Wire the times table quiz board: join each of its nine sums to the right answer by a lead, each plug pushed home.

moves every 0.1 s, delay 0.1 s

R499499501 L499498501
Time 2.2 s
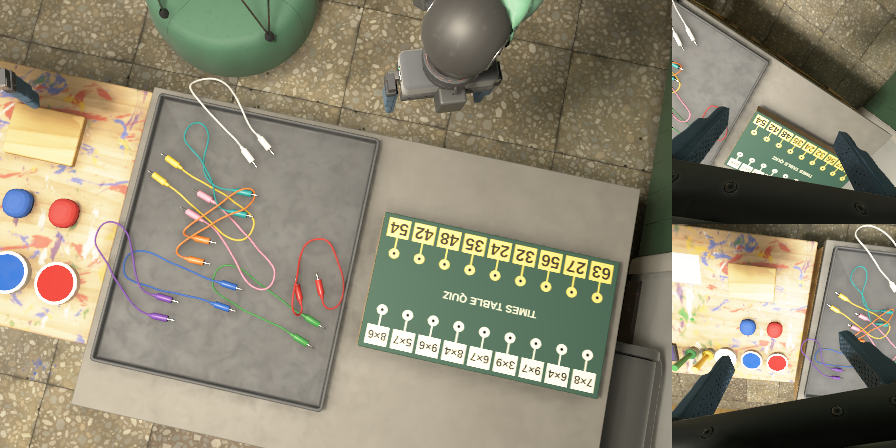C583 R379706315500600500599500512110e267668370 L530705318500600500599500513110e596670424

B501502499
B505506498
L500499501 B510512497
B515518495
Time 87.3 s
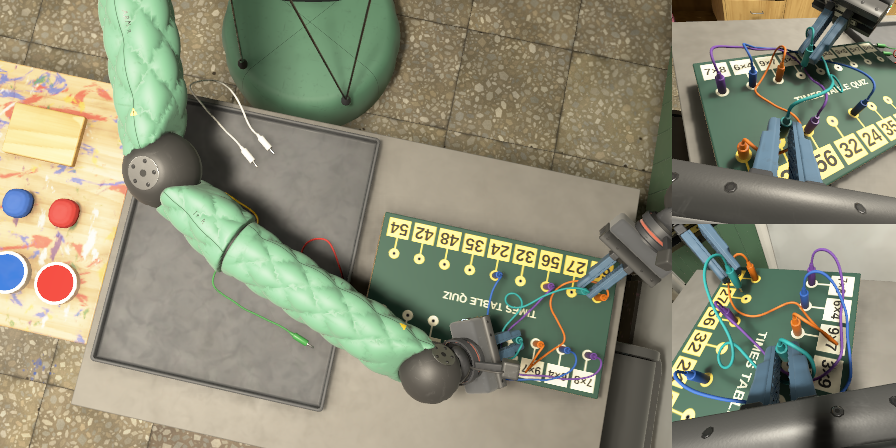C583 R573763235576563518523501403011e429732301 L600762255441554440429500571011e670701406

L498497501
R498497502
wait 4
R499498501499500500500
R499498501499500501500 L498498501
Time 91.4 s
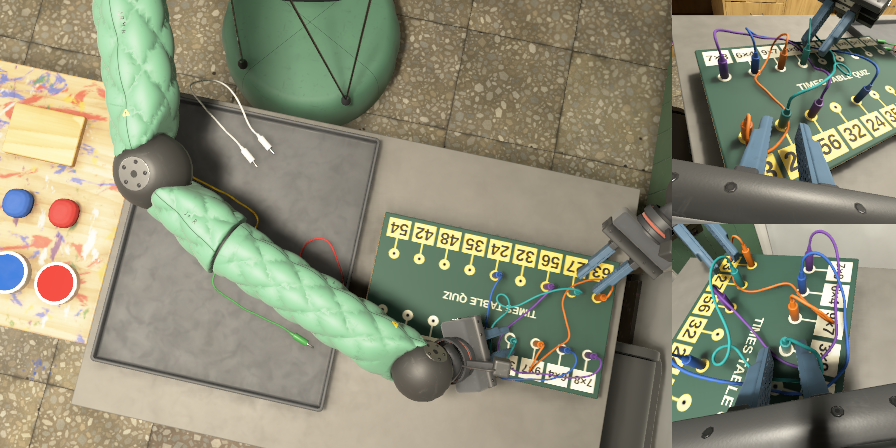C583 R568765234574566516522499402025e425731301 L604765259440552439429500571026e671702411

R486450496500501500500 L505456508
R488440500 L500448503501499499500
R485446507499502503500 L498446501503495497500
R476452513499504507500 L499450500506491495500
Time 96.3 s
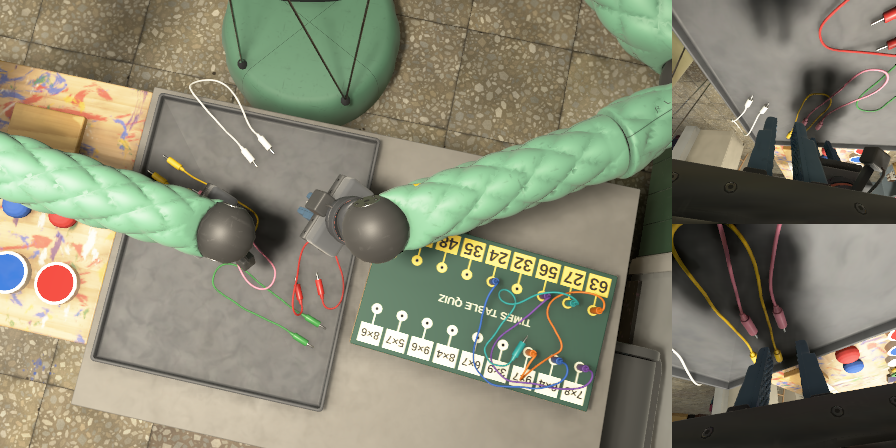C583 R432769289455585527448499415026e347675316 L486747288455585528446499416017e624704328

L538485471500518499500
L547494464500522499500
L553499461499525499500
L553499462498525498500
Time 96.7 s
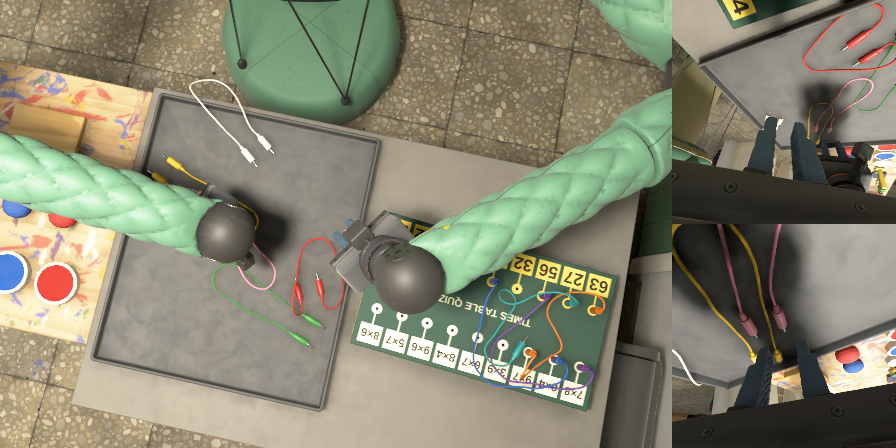C583 R432769289455585527448499415026e347675316 L503742275465585538426500433017e624702328

L554498461498526498500e489495491
L553498460498526498500
L552499461498526499500e485483487
L551499462498526499500e483463488
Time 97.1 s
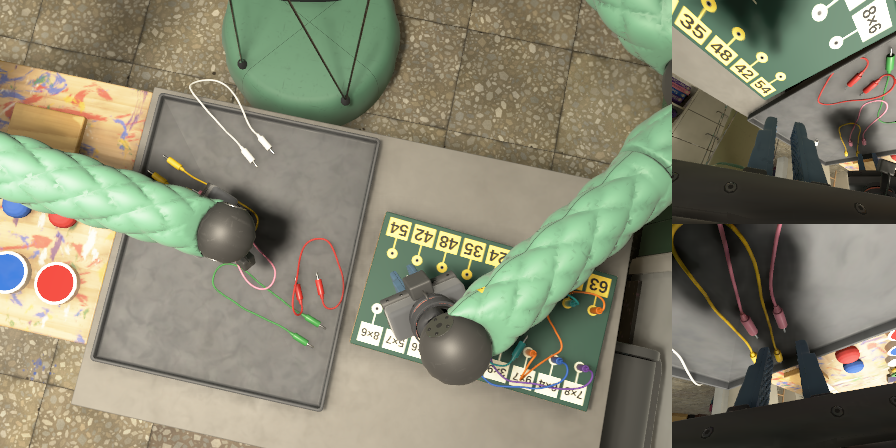C583 R432769289455585527448499415026e347675317 L525741259482587546407499464017e622700327

L554498461498526499500e480449488
L553497462497526498500e477456487
L554496461497526499500e475462487
L553499463497526499500e474470487
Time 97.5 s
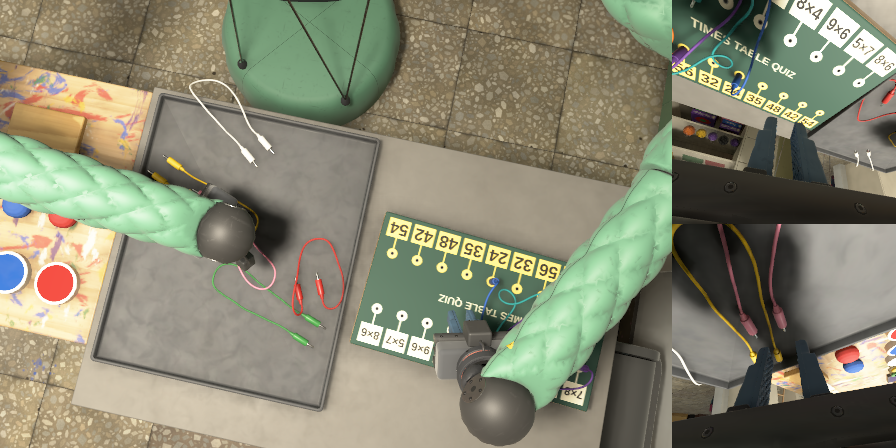C583 R432769289455585527448499415026e347675317 L547741243500588548400499501017e617682324

L552500464497526499500e475482487
L548502466497526499500e479497487
L536513475497525500500e484508488
L522525485498522500500
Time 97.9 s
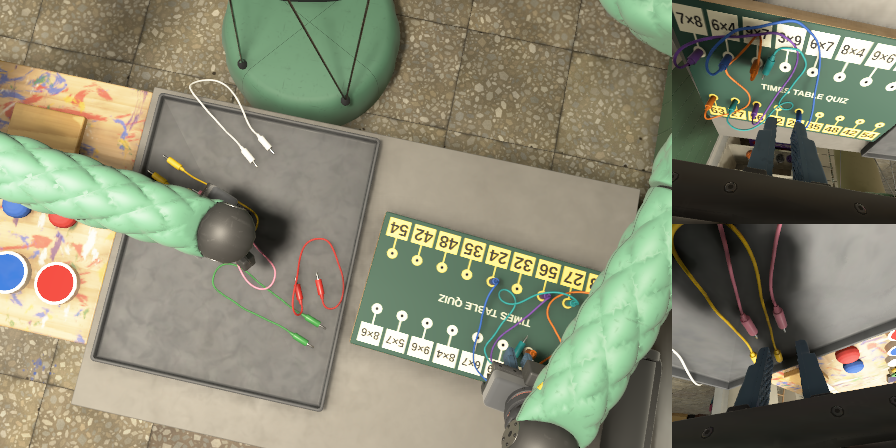C583 R432769289455585527448499415026e347675316 L568743228516589542407499537017e611673321

L510535494498517499500
L503537498498511499500
L500528501
L499514501
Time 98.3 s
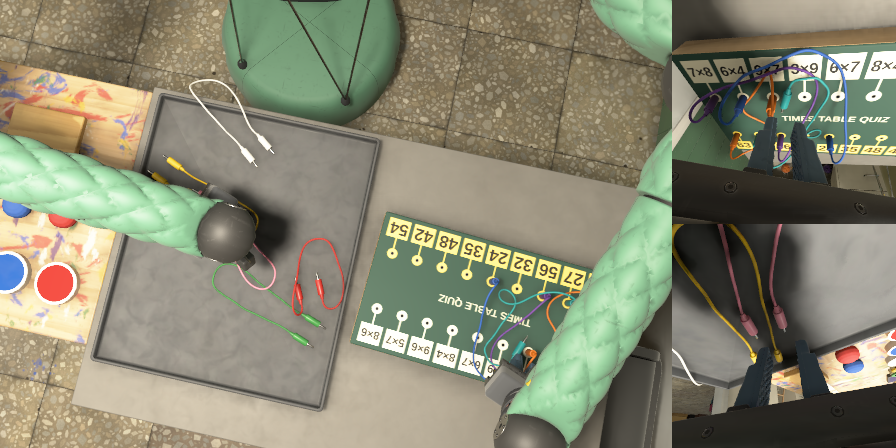C583 R432769289455585527448499415026e347675317 L573757226525590536417500556017e610678320

L499505501
hold
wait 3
L499499502500500501500
L498501502
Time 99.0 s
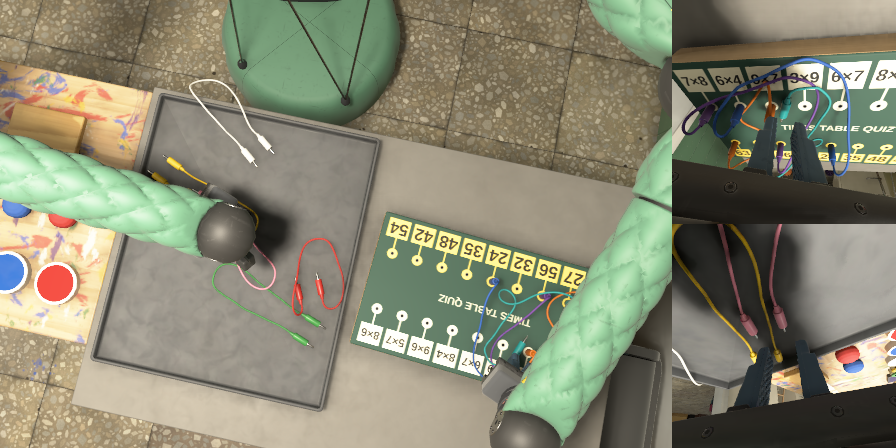C583 R432769289455585527448499415026e347675317 L572760225525590536417500556017e610680319

L499507502499500501500
L500512503
L502517504
L502519505
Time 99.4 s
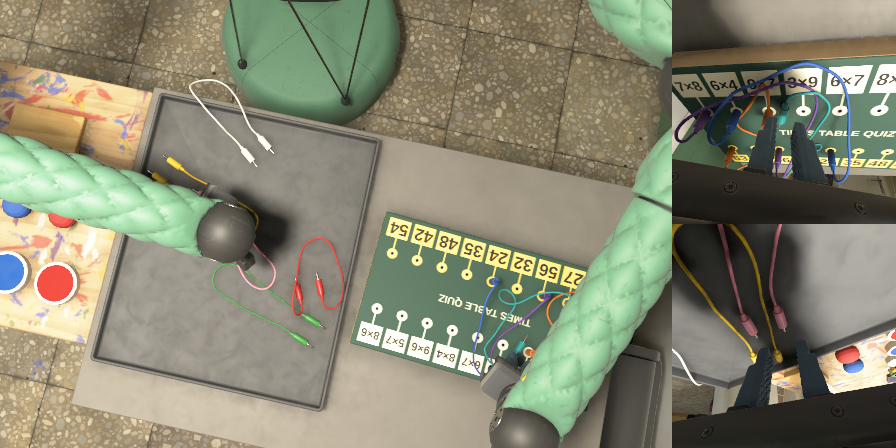C583 R432769289455585527448499415026e347675317 L572763226523591535417500556017e611681320

L503517506
L502512505
L501507504
L500503503
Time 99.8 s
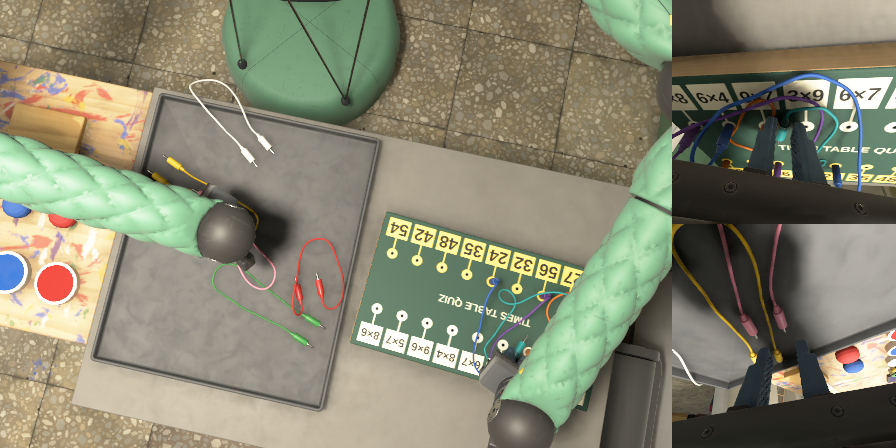C583 R432769289455585527448499415026e347675317 L574770227523591535417500556017e612685320

hold
L500501502500500500483
hold
hold
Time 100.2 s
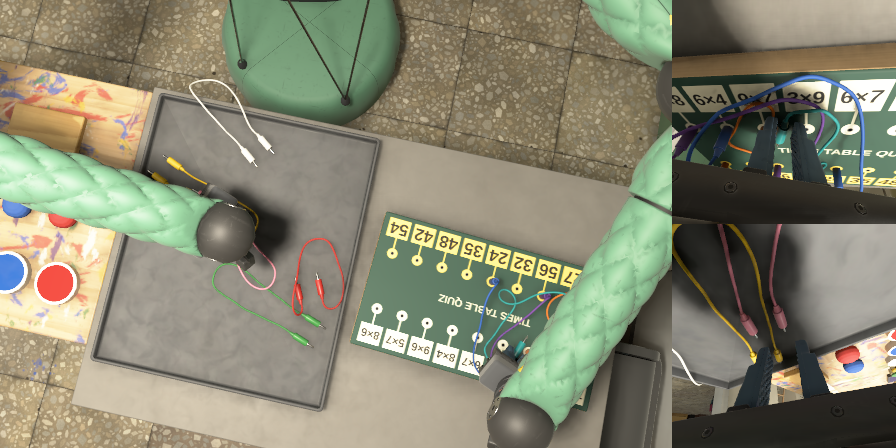C583 R432769289455585527448499415026e347675317 L574771228524591535417500556017e613685320

hold
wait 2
L499496502
L498488502
L497474503e492490496
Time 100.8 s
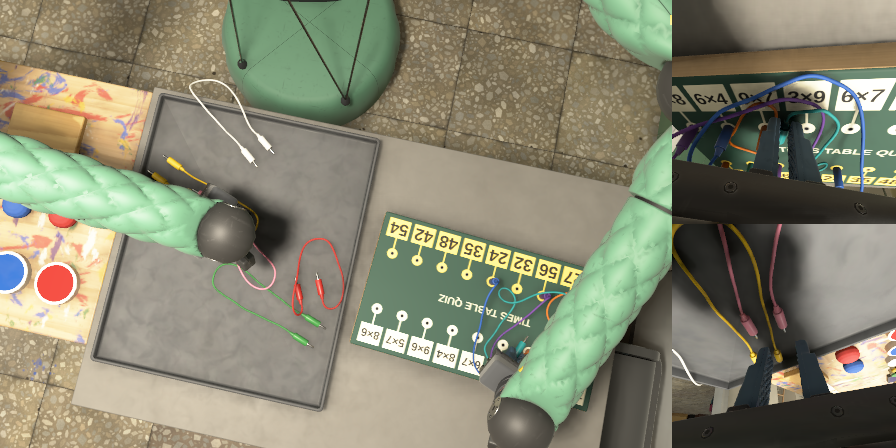C583 R432769289455585527448499415026e347675317 L574770228524591535417500556011e613685320

L495460504e493485497
L495448504500499500500e494482499
L497445503500497500500
L500456501500488500500
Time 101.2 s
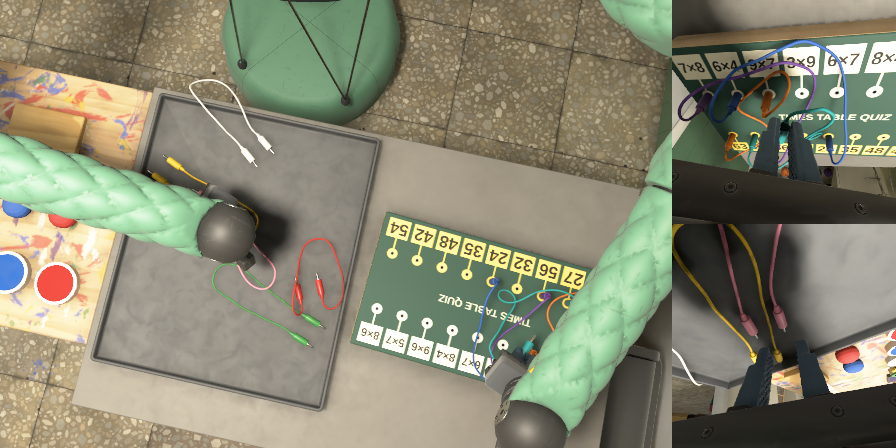C583 R432769289455585527448499415026e347675317 L572754229523591535417500555011e614677322

L502470498500478500500
L505485498501469500500
L506493498501463500500
L505497499500459500500
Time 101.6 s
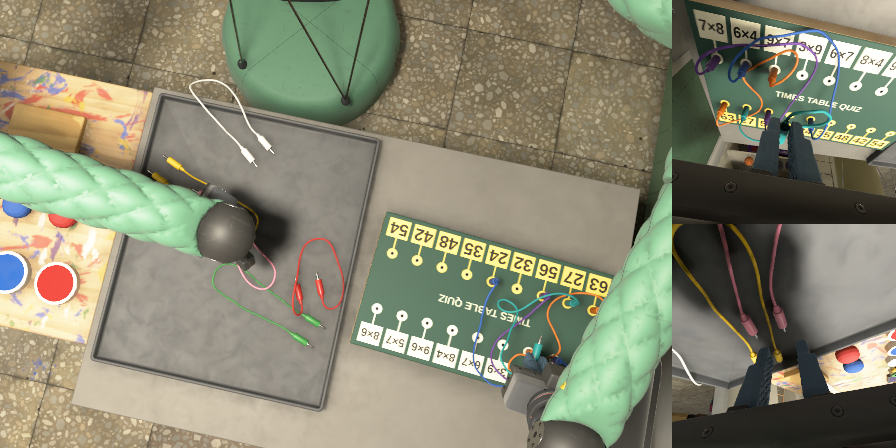C583 R432769289455585527448499415026e347675317 L574743228510591541403500524011e615674323

L503498500500458500500e503510500
L501498502500459500500
L500498502500459500500
L500499503500459500500
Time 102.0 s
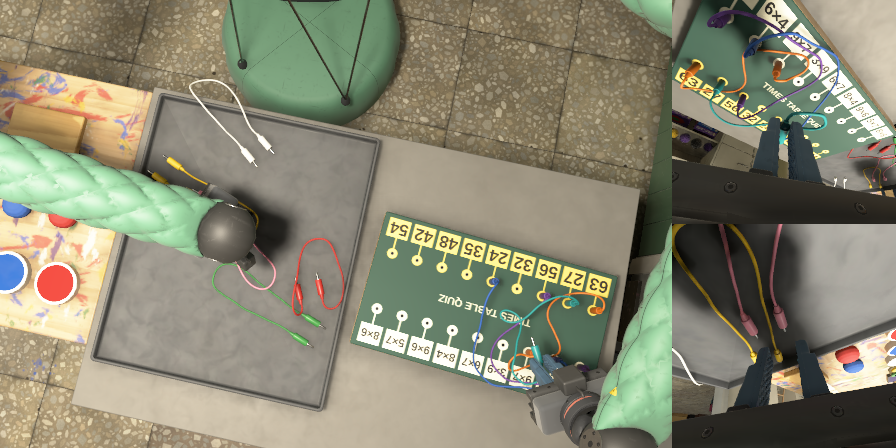C583 R432769289455585527448499415026e347674317 L575743228485591539407500464011e620676327

L500498503499459499500
L498496504496460496500e518495517
L497495505493463492500
L496493505489472483500
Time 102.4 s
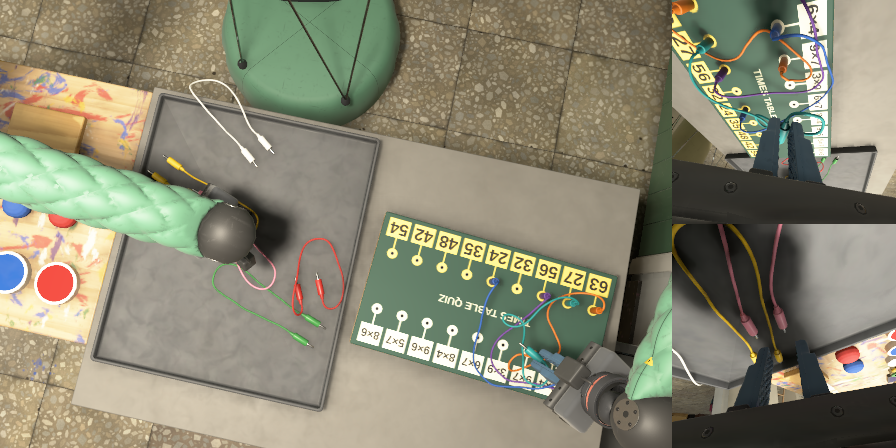C583 R432769289455585527448499415026e347675317 L575743228470593522442501419011e630676336

L496492504486482475500
L494491502485491470500
L495491502486497467500
L495492502486500466500
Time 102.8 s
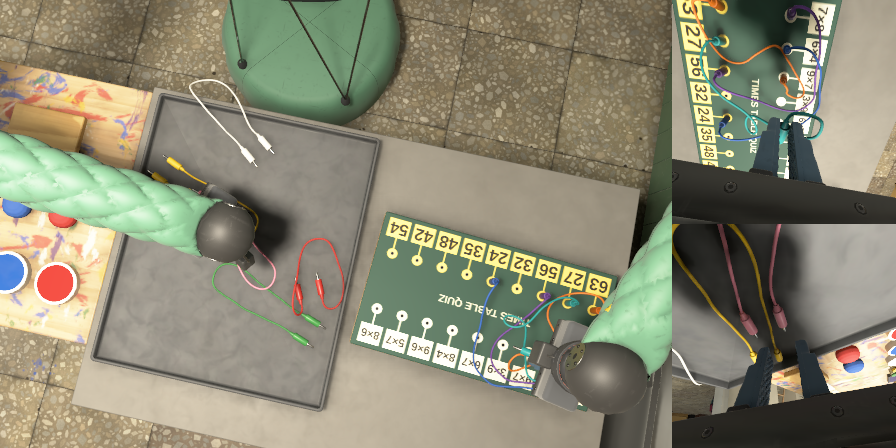C583 R432769289455585527448499415026e347675317 L574741230502600499462499407011e632664341

L496492503486500466500e473483481
L496493503486500466500e475498478
L495496503486500466500e472505474
L494504503486500465500
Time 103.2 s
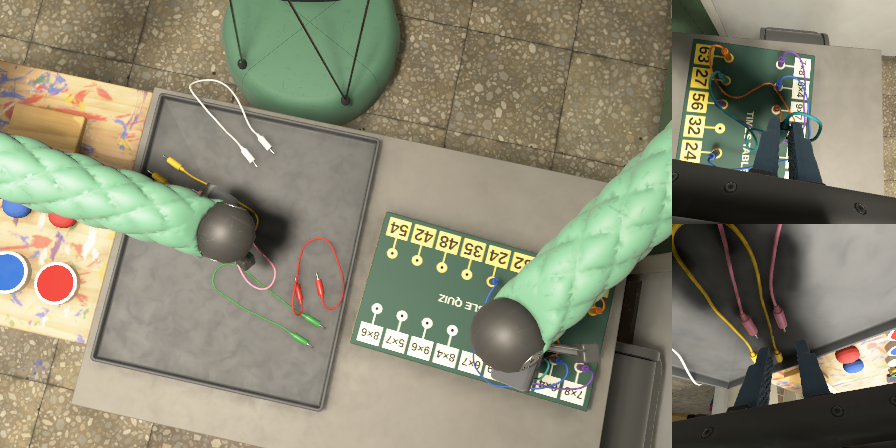C583 R432769289455585527448499415026e348675316 L572738230548586480462499407011e624655337

L492512504487500466500
L492525504489500471500
L494536504491500477500
L498539503494500486500e469524472
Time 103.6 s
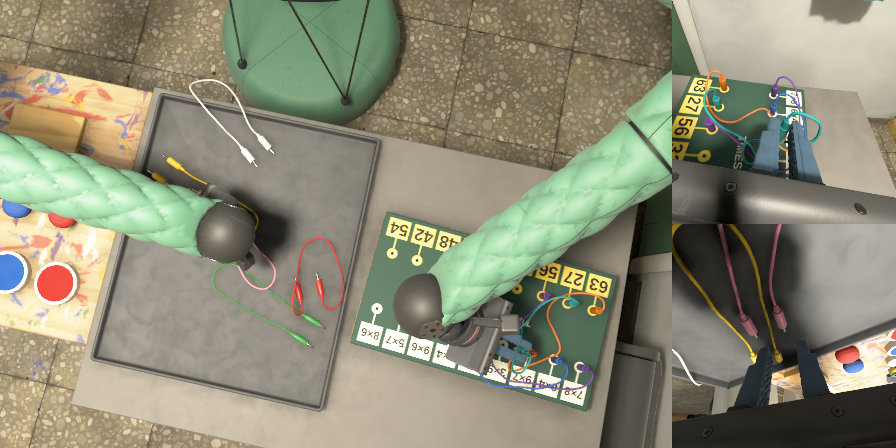C583 R432769289455585527448499415026e347675316 L569746231579552468462500407011e611655326

L499535502497500493500e477522479
L500524502e486519486
L499512502
L500503501
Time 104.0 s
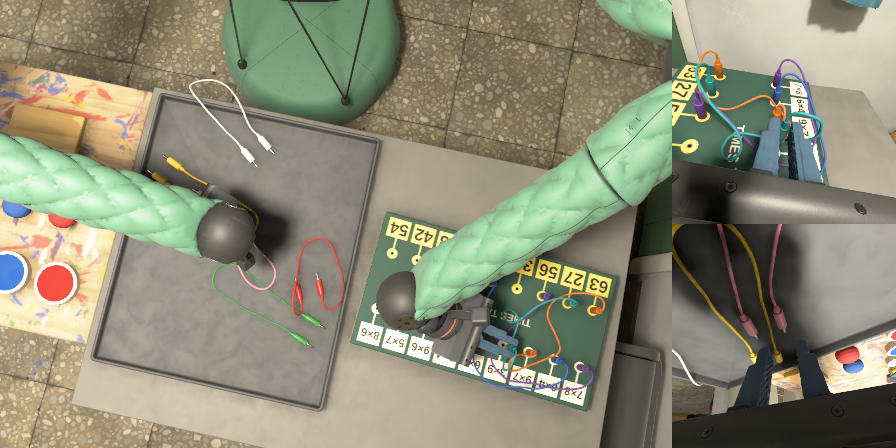C583 R432769289455585527448499415026e347675316 L569759231584543466462500407011e603662319

L500500501
hold
hold
L500498501500498500500
L500498501500495500500
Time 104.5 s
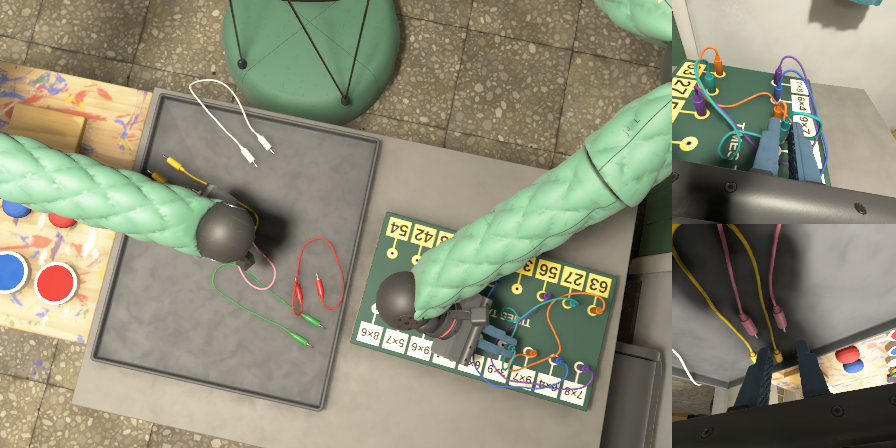C583 R432769289455585527448499415026e347675317 L569760231583543466462500407011e603663318

L500498501500489500500
L500498501500482499500
L499498501500475499500
L499499501500472500500
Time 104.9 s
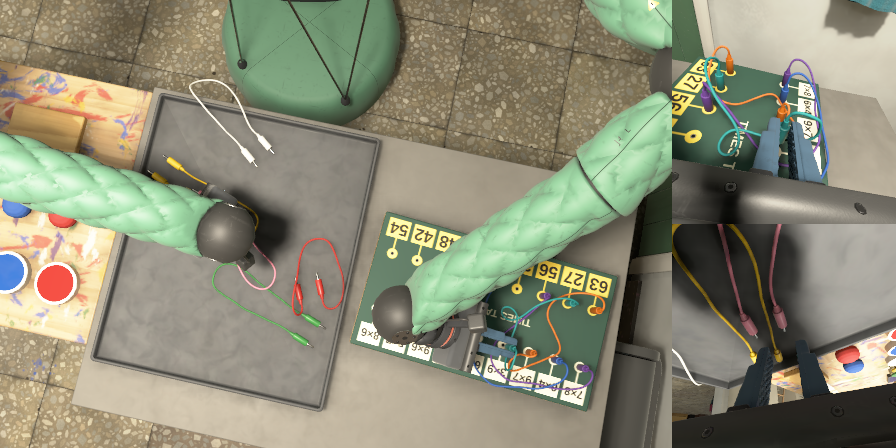C583 R432769289455585527448499415026e347675317 L569760231588543479477500403011e599666316

L500499502500472500500
L500500502500473499500e472523484
L500501502500478499500e470515485
L499500502499485500500e473506488
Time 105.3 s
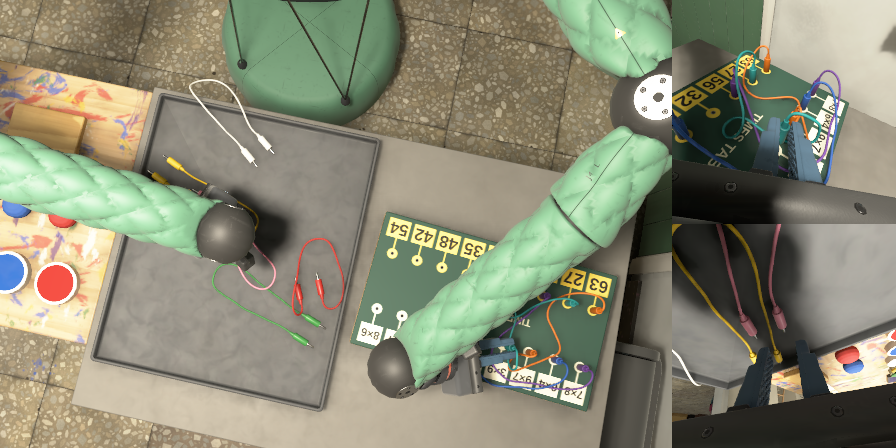C583 R432769289455585527448499415026e347675317 L569760232589543515517500401011e591674310

L500500502499493500500
L500499502500497500500
L501500502
hold
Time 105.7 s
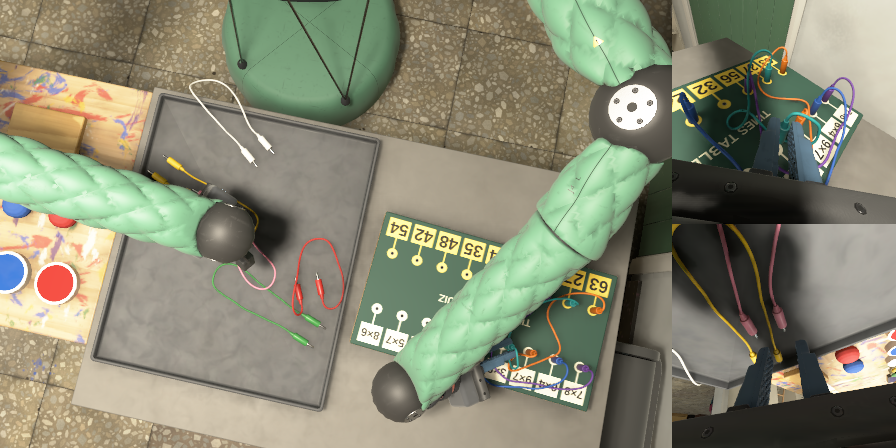C583 R432769289455585527448499415026e347675317 L569761232586543528531500405011e586674308

hold
hold
L498498502
L497498502
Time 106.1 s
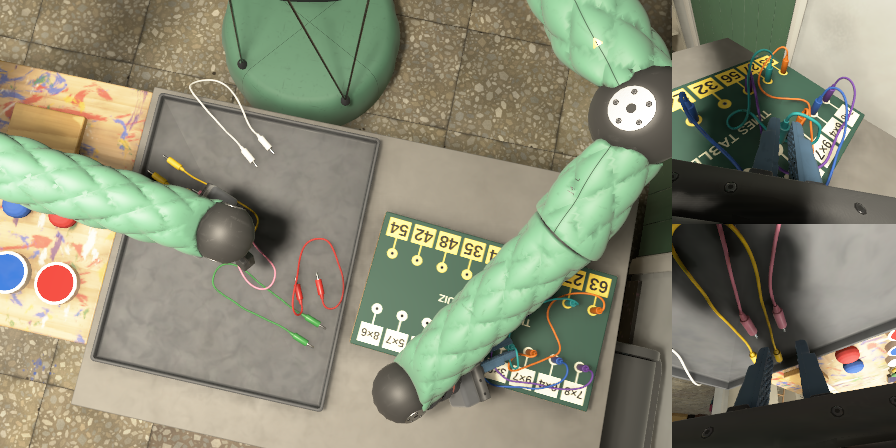C583 R432769289455585527448499415026e347675317 L569761232586543528531500405011e586674308

L495499502e488504496
L495500502
L496500501
L499502501
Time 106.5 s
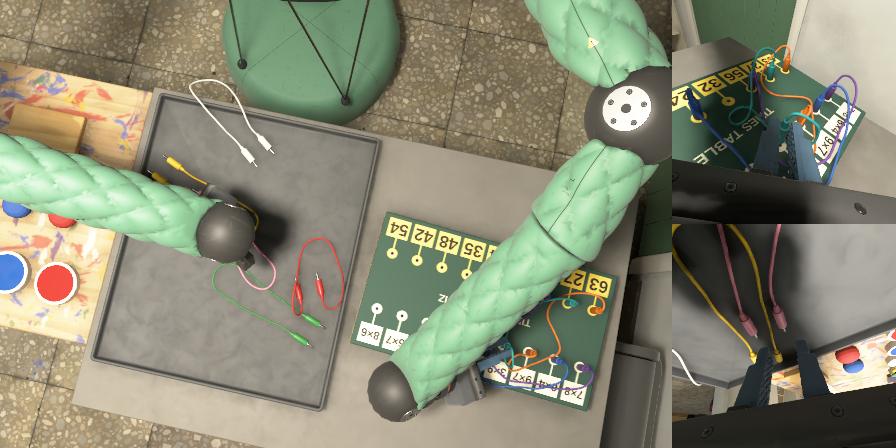C583 R432769289455585527448499415026e347675317 L567761232586542528531500405011e585673307

L500502501
L501502501
L503500501
L505499500
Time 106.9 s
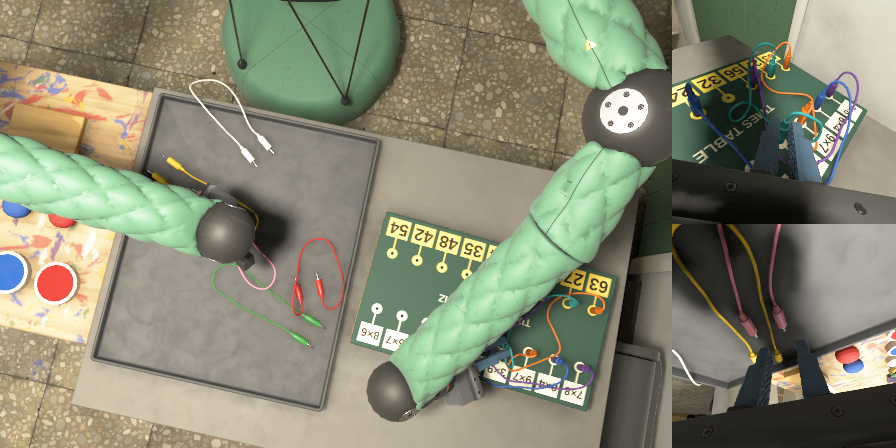C583 R432769289455585527448499415026e347675317 L567763232586543528531500405011e584674307

L505498500
L504498500
hold
hold
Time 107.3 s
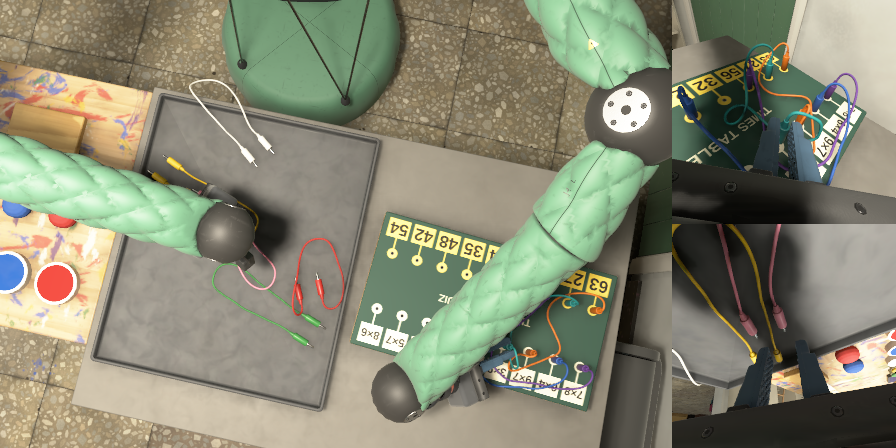C583 R432769289455585527448499415026e347675317 L569763232586543528531500405011e585674307

hold
L500499501
L500500501
L500501501499500500500
L500503501
L500504501
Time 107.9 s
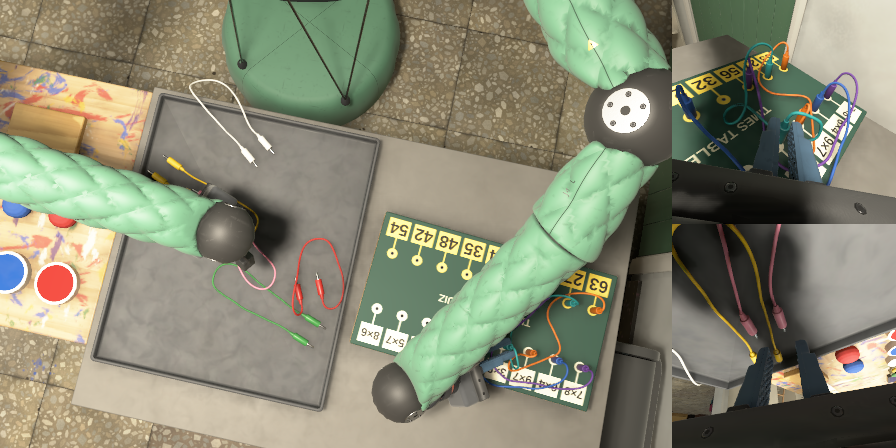C583 R432769289455585527448499415026e347675317 L569763232586543528531500405011e585675307

L500506501
L500506501
L500506501
L500507501
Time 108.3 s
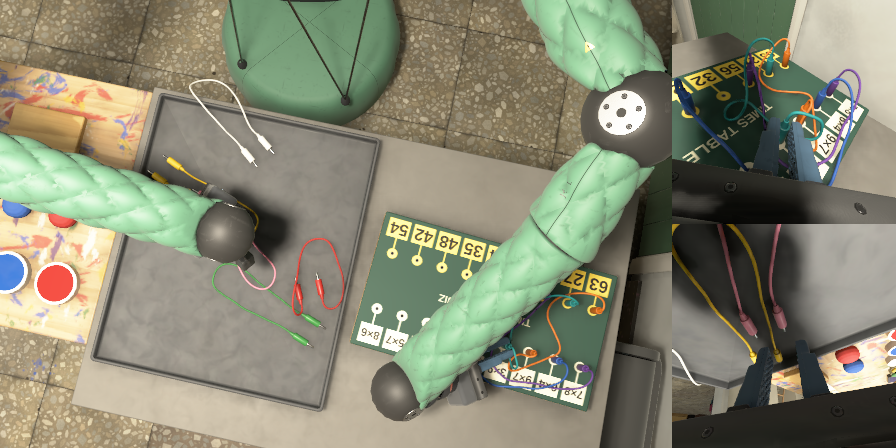C583 R432769289455585527448499415026e347675316 L569765232586542528531499405011e584676307

L501509501
L501510501
L501508501
hold
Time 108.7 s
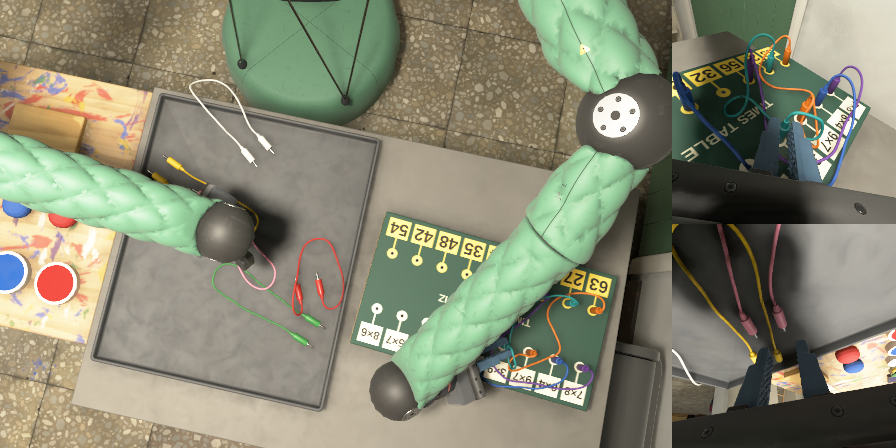C583 R432769289455585527448499415026e348675316 L569766232587541528531499405011e583677306

L501509501
hold
hold
hold
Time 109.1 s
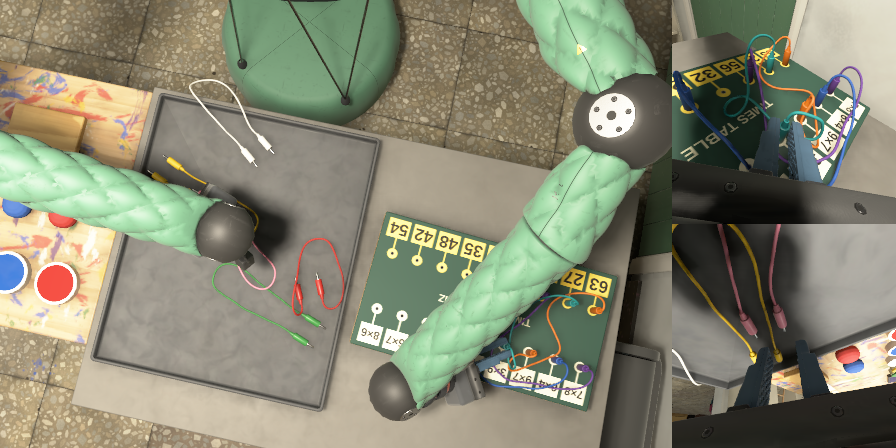C583 R432769289455585527448499415026e348675316 L569766232587540528531499405011e583678306

L501505501500501502500
L500501501500500501500
L500500501499500501500
L500499501499500501516
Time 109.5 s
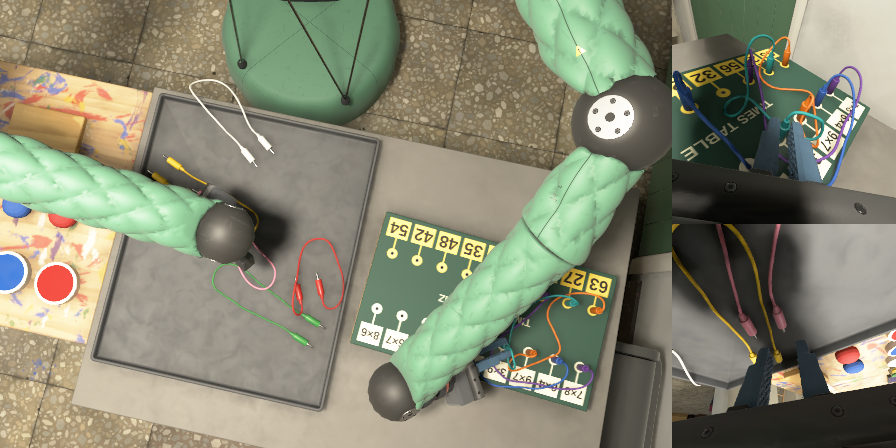C583 R432770289455585527448499415026e348675316 L569766231587540529531499405011e582678306

hold
hold
hold
L500497502
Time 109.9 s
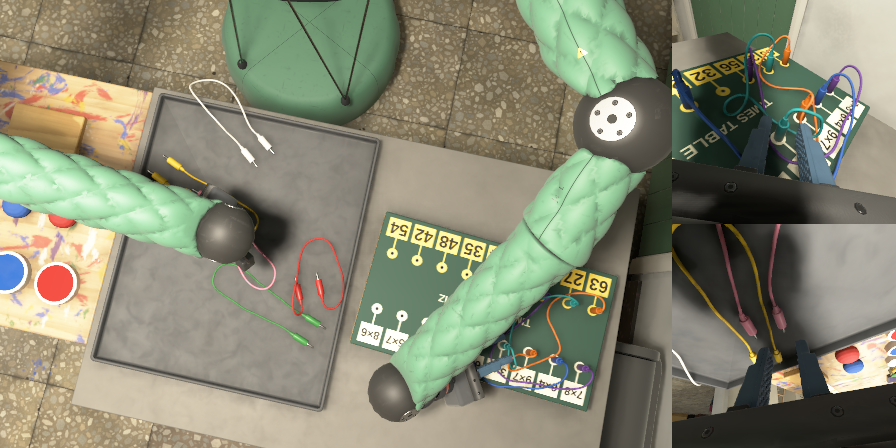C583 R432769289455585527448499415026e347675317 L568767231587540528531499405027e583678306

L496496501
L491494499
L480489495501500500500e472502491
L471482492e461495489
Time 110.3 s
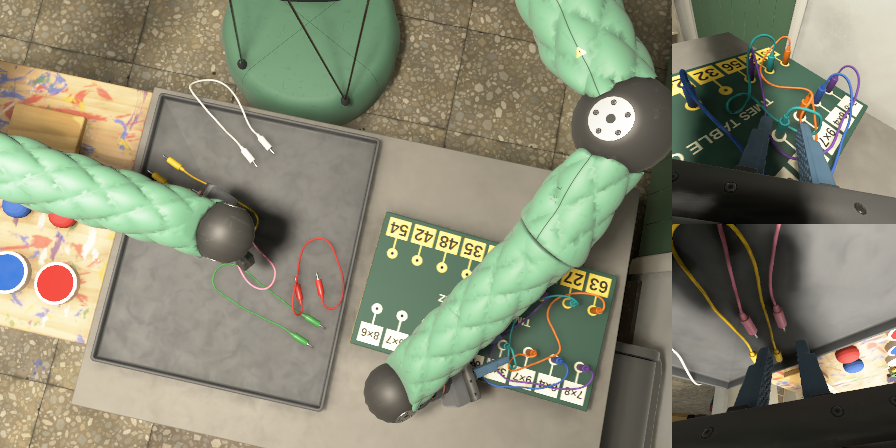C583 R432769289455585527448499415026e347675317 L566765231587541528531499405027e582677306

L471473492e462489491
L478465495e471482497
L488456500499501501500e482475501
L491450505498502504500e493468506
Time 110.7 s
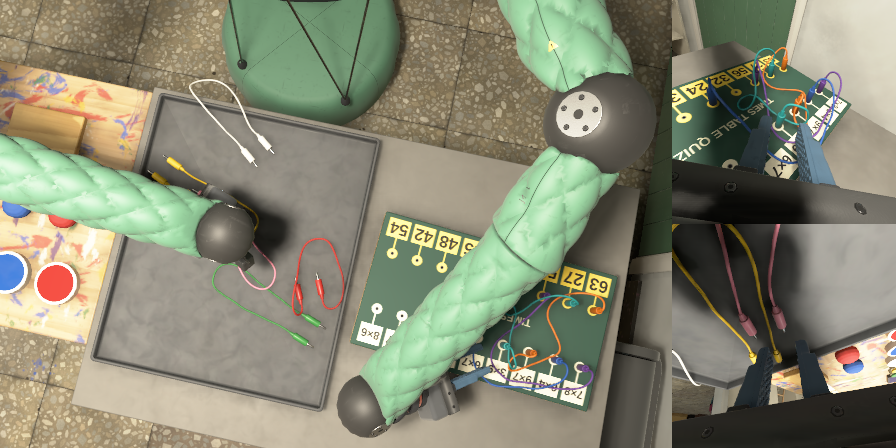C583 R432770289455585527448499415026e347675317 L556754227587540528531500405027e571669304

L486456516497505510500e509466512
L476466527496508516500e522470516
L465480536496511523500
L459493541496513527500
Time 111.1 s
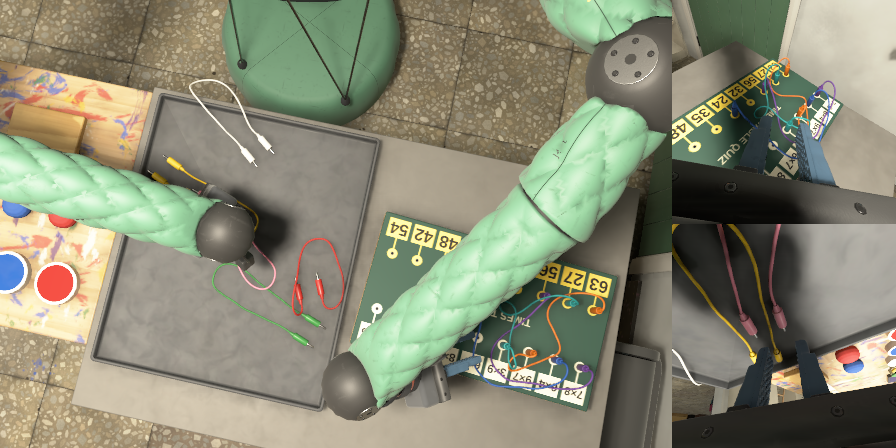C583 R432769289455585527448499415026e347675317 L547738235581556518522499402027e577651311

L455499544497514529500
L453501545498515531500
L452502545500515531500
L453502544502515531500e537517513
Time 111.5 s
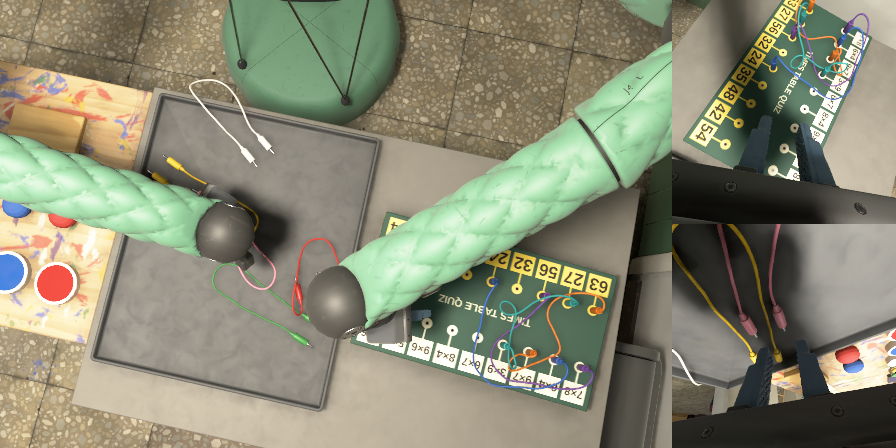C583 R432769289455585527448499415026e347675317 L528737253554584500501499400027e595647320

L452502543503514531500e533522510
L452502543505514531500e531528508
L451503544507515531500e527534505
L452504543508515530500
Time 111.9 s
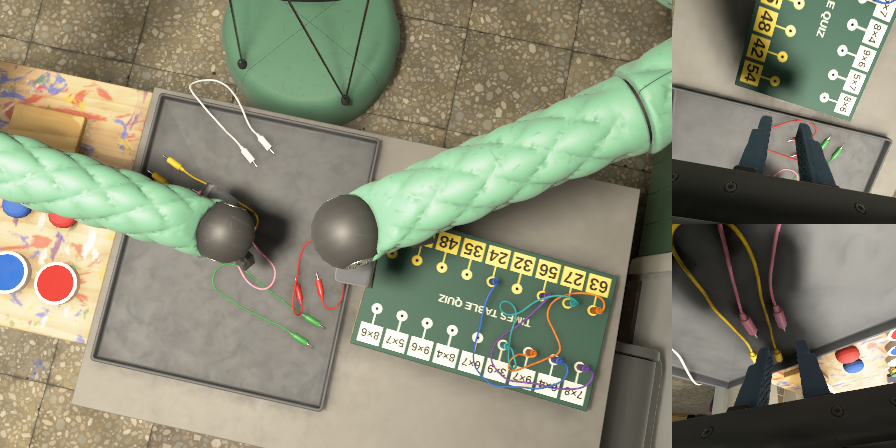C583 R432769289455585527448499415026e347675316 L508738270513599497479499402027e610653326

L452505541510515529500
L455507538512515529500
L466516528512514527500
L477528519512513524500
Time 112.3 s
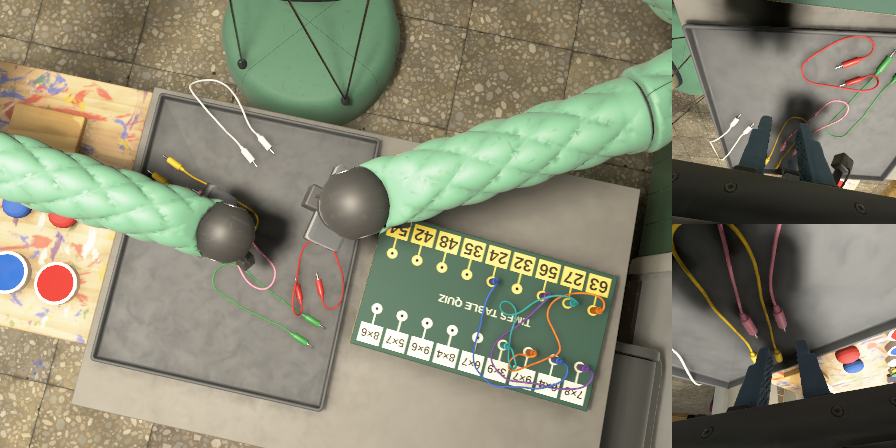C583 R432769289455585527448499415026e347675316 L489741286474596512459500409027e618668328

L488537509510510518500
L495539504507506512500e503543497
L499529501503502506500
L499514501
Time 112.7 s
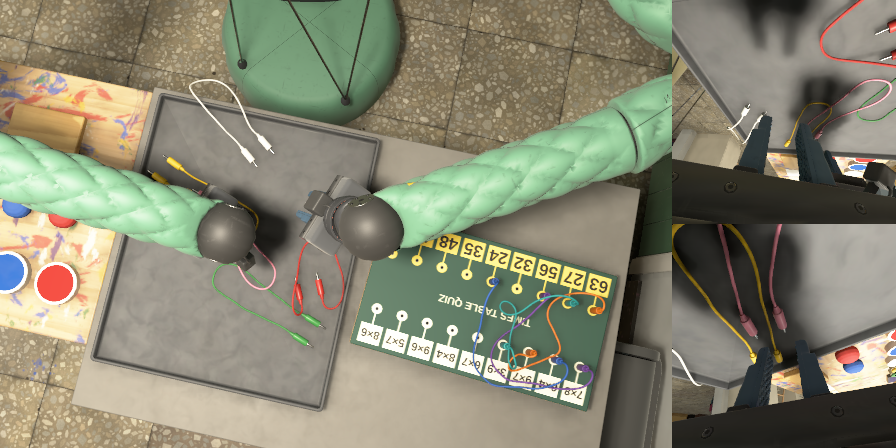C583 R432770289455585527448499415026e347675316 L485755289456585527448500415027e622687327

L499505502
L499501501500500500500
hold
hold
